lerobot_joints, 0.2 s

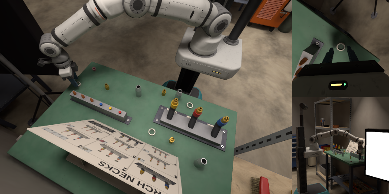R joints 52 67 49 0 64 -1, 507 -577 37, 0 1 -100, -79 -62 0, 45. Torso joints 515. Base. Camera 795 -57 609, -50 -19 -84, -38 93 1
{"j1.pos": 52.3, "j2.pos": 66.6, "j3.pos": 49.5, "j4.pos": 0.2, "j5.pos": 64.2, "j6.pos": -0.5, "grip.pos": 41, "t1.pos": 515.3, "forward.pos": 0.0, "left.pos": 0.0, "turn_left.pos": 0.0}

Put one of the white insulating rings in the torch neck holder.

{"j1.pos": 52.4, "j2.pos": 67.6, "j3.pos": 48.9, "j4.pos": 0.2, "j5.pos": 63.8, "j6.pos": -0.6, "grip.pos": 41, "t1.pos": 515.3, "forward.pos": 0.0, "left.pos": 0.0, "turn_left.pos": 0.0}
